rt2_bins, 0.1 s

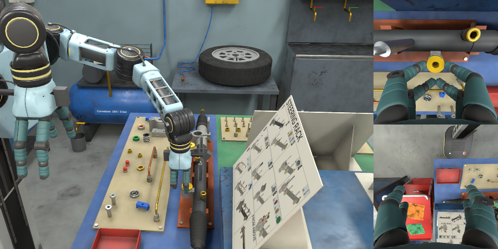R 309 -362 411, 0 0 -100, 0 100 0, 112, tips 19 -66 131, 19 66 131, -19 66 131, -19 -66 131. L 522 -23 76, 0 1 -100, 0 -100 -1, 29, tips 19 22 130, 19 -24 131, -19 -7 126, -19 7 126. Base. Camera 594 -893 757, -5 88 -47, 100 6 0

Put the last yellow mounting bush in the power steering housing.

0 128 128 128 128 128 128 0 128 128 128 128 128 128 128 128 128 128 128 128 124 127 133 128 128 128 172 128 130 128 128 126 128 128 126 128 128 130 128 128 128 128
